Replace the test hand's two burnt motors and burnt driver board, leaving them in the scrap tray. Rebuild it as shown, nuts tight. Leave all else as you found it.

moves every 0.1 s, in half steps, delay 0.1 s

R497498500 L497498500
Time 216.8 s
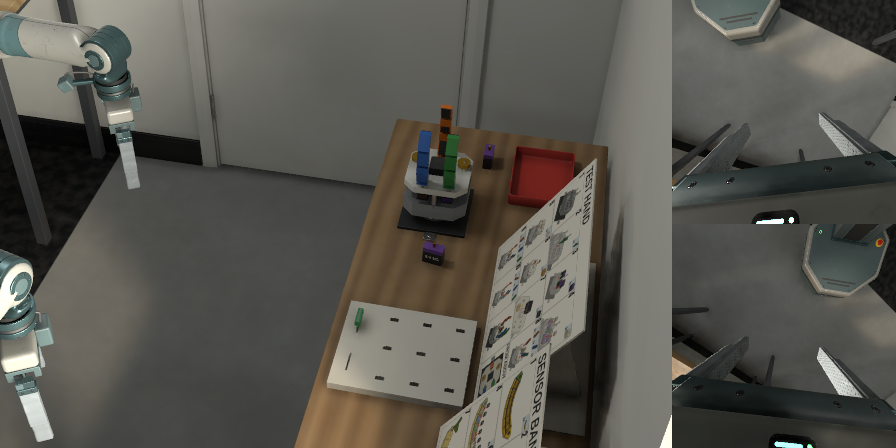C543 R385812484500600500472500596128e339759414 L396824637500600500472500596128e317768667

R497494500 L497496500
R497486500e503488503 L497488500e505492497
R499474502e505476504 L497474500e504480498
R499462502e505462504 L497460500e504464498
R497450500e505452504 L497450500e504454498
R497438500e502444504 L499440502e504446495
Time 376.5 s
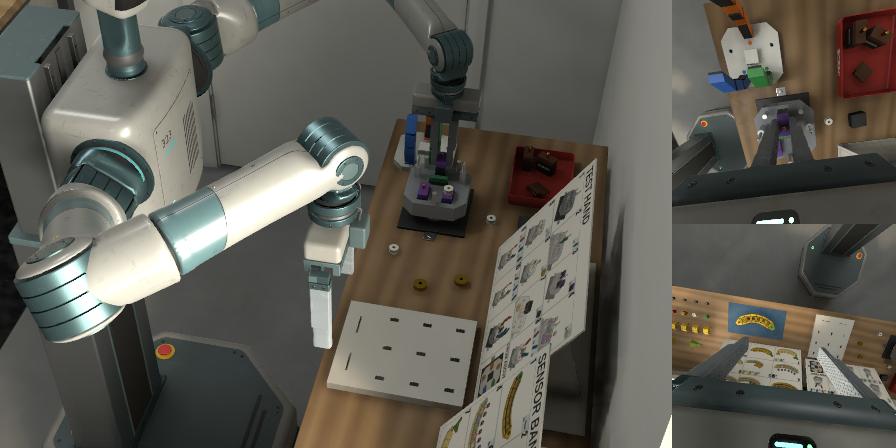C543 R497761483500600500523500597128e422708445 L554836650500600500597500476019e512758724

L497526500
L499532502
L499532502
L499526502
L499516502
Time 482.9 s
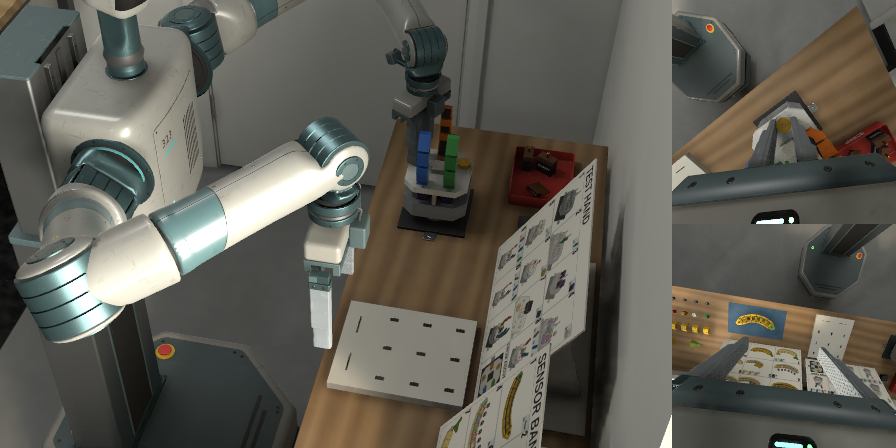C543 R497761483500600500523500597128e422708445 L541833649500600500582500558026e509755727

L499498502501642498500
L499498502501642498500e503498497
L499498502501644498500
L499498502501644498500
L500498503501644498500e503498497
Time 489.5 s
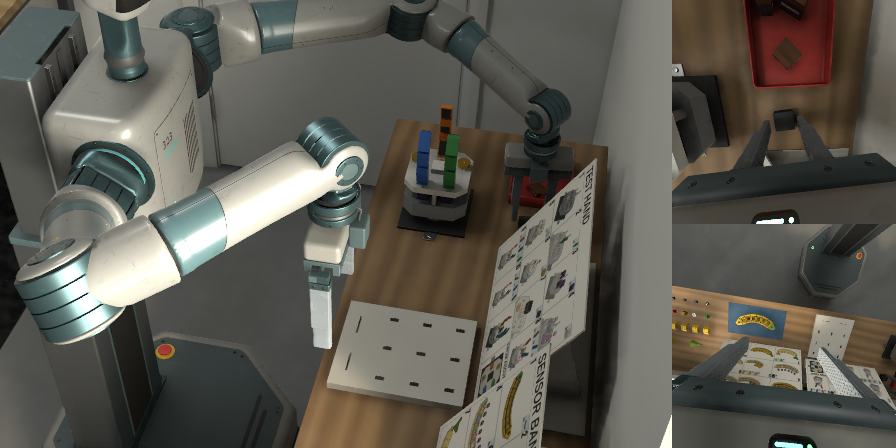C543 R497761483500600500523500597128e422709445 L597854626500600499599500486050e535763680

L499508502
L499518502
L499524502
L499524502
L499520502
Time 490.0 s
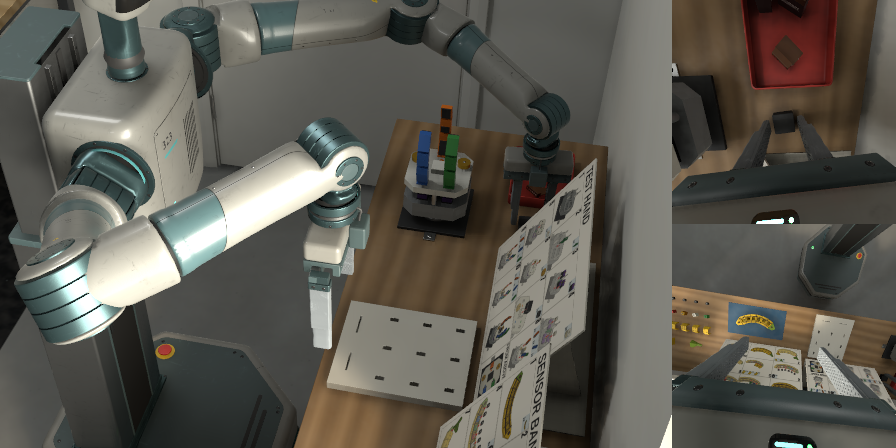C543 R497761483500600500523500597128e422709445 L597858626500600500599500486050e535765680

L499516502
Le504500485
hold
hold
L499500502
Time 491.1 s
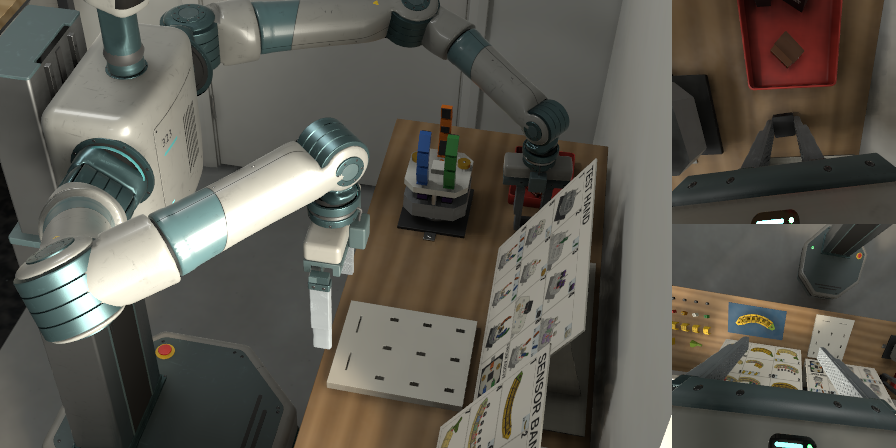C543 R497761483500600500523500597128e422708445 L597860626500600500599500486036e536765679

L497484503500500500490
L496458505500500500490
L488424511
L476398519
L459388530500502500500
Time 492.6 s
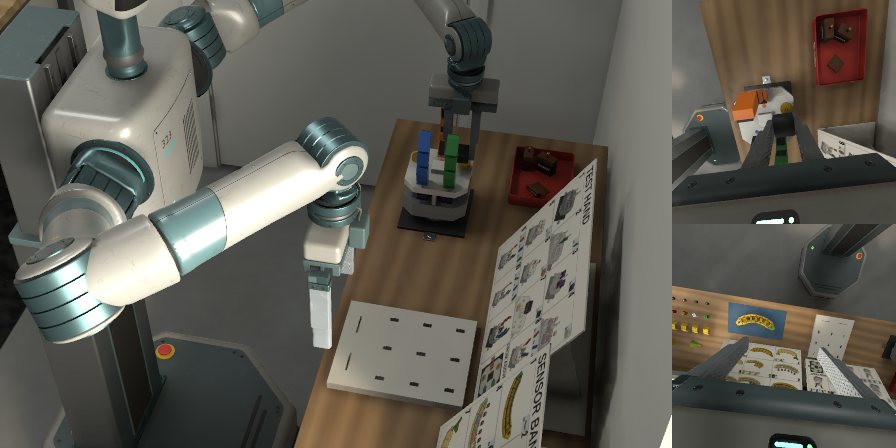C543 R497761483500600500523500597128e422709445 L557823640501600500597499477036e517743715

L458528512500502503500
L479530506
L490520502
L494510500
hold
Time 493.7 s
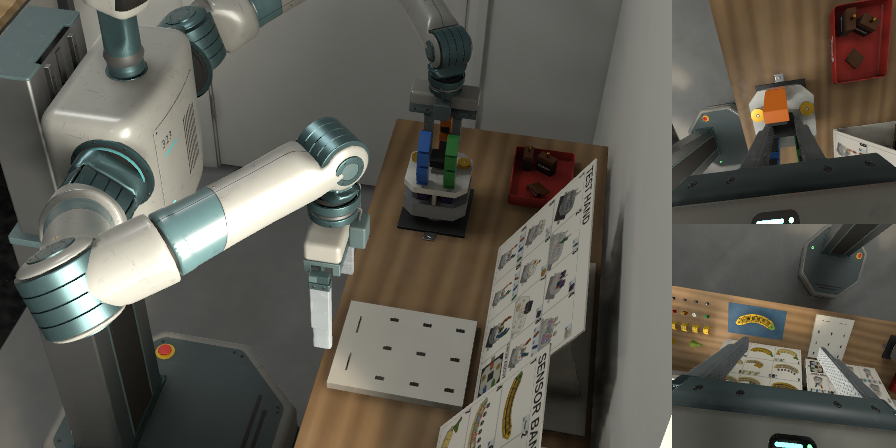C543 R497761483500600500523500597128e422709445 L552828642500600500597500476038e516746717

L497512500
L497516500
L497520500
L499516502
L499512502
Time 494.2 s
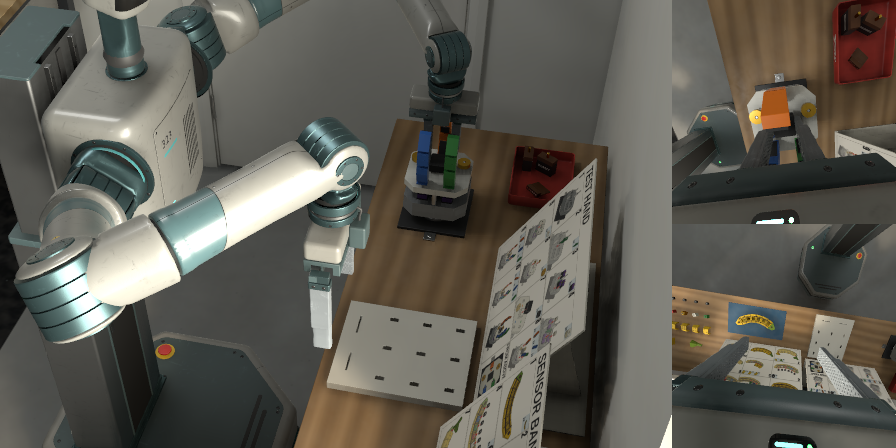C543 R497761483500600500523500597128e422709445 L551832642500600500597500477038e516747717

hold
L497502500
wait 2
L499508502
L499514502
L499520502e505504494
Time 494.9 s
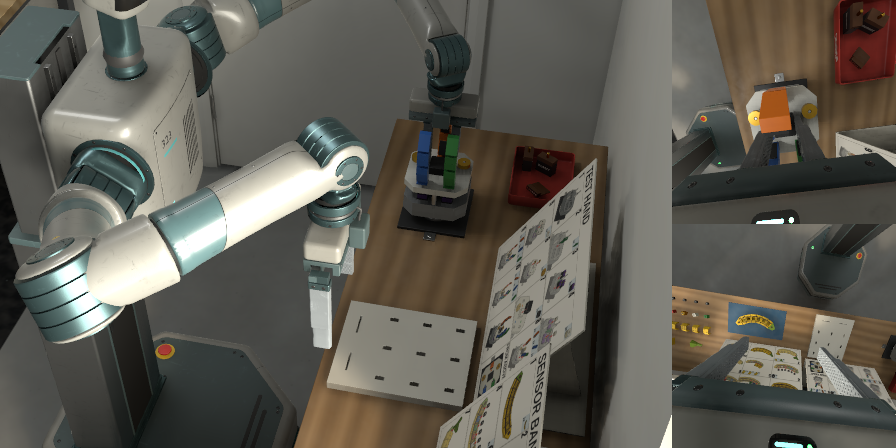C543 R497760483500600500523500597128e422709445 L551833642500600500597500477038e516748717

L499524502
hold
hold
L499524502
hold
hold
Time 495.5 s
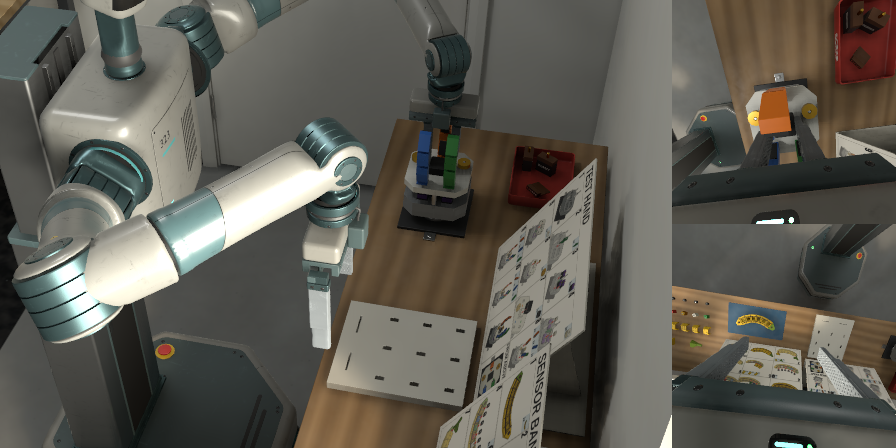C543 R497761483500600500523500597128e423708445 L551833642500600500597500477038e516747717

L499514502
L499506502
L499498502
L499492502
hold
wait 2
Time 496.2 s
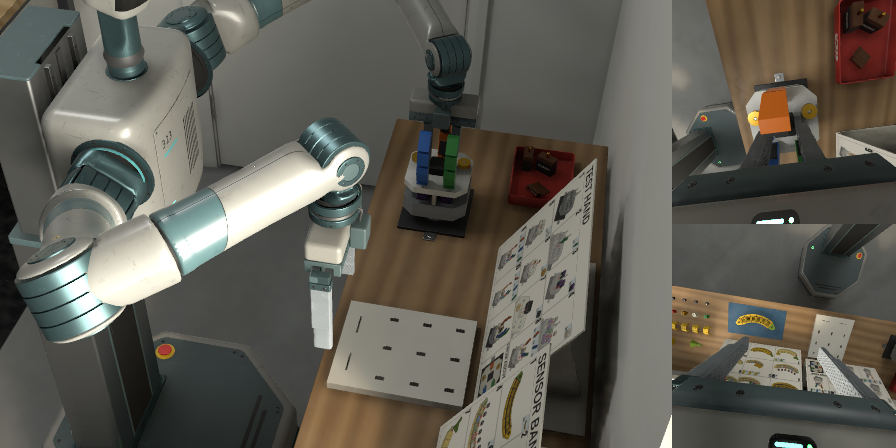C543 R497761483500600500523500597128e422709445 L551833642500600500597500477038e516747717

L500492500500500500510
L500492500500500500507
hold
hold
L496488502
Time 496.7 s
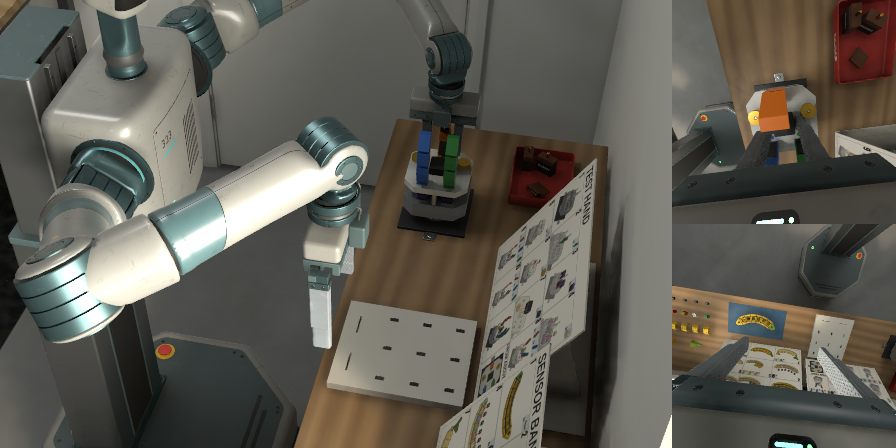C543 R497760483500600500523500597128e422708445 L552832641500600500597500477045e516747717

L493468502
L479444506
L458424512
L436410519500496500500e466460531
L418404525500492500500
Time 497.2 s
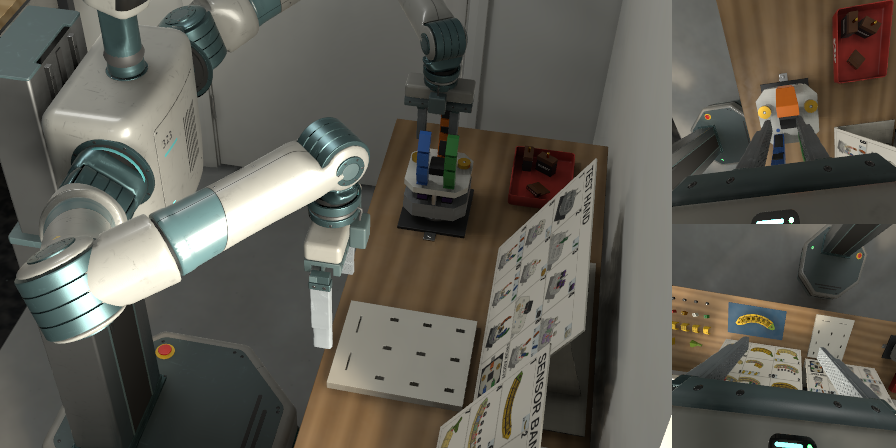C543 R497761483500600500523500597128e422708445 L546821643500600500597500477045e512743721

L407402526500468500500
L401404527500432500500
L402408529500404500500e449460535
L403412528500390503500e449460535
L416426525500398503500e455466528
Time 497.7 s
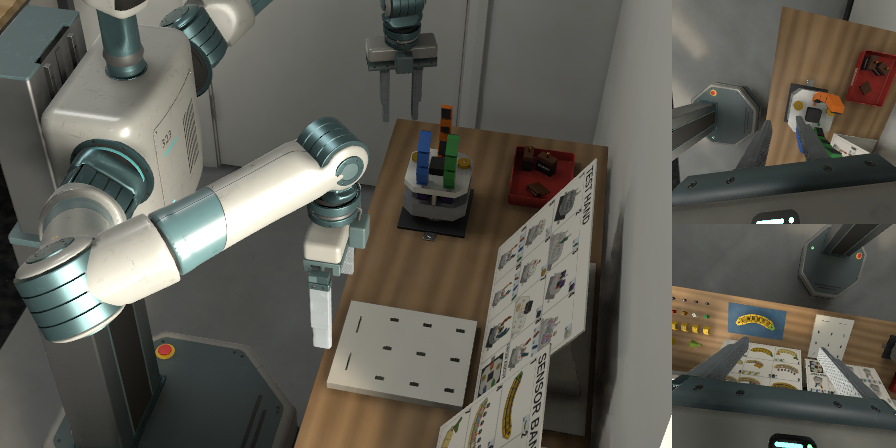C543 R497761483500600500523500597128e422708445 L527801648501600500597499524045e501734730

L431446520500418503500e466476521
L454468514500446503500
L474484506500470503500
hold
hold
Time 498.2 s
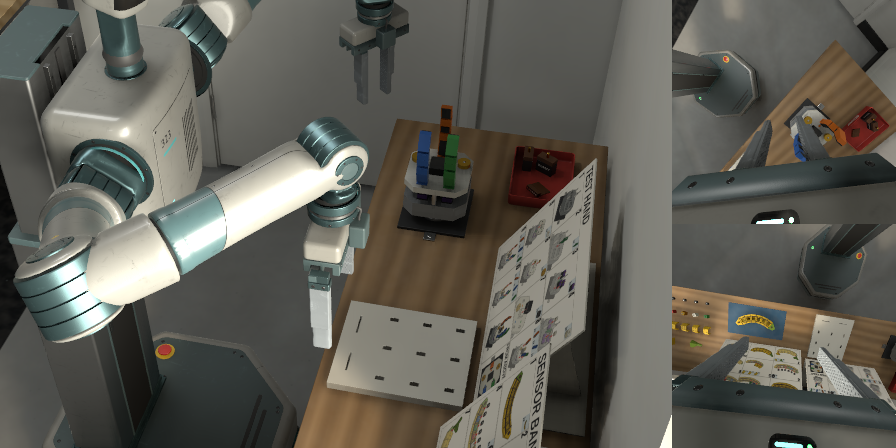C543 R497761483500600500523500597128e422708445 L518794651500600500581500559045e496731733

hold
hold
L499498502
hold
hold
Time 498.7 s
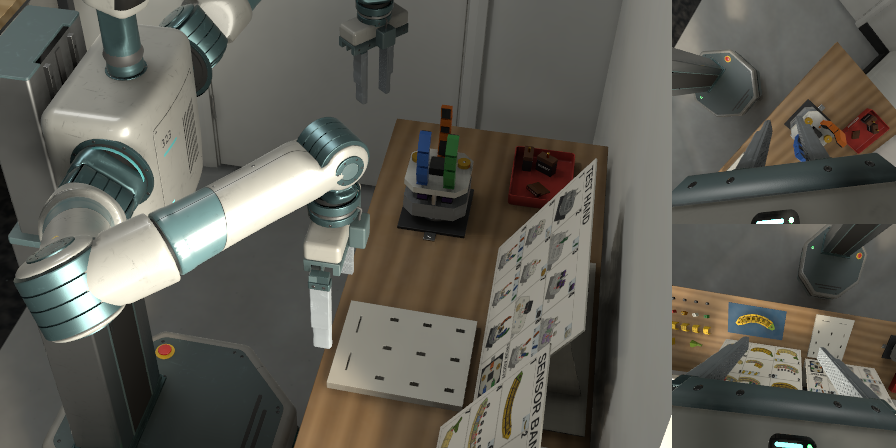C543 R497761483500600500523500597128e422708445 L518794651500600500580500559045e496731733

hold
hold
hold
hold
hold
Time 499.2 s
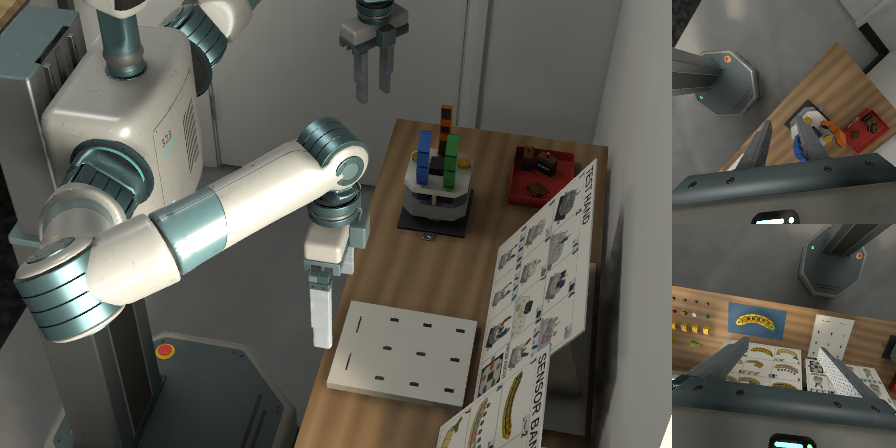C543 R497761483500600500523500597128e422708445 L518794651500600500580500559045e496731733

done
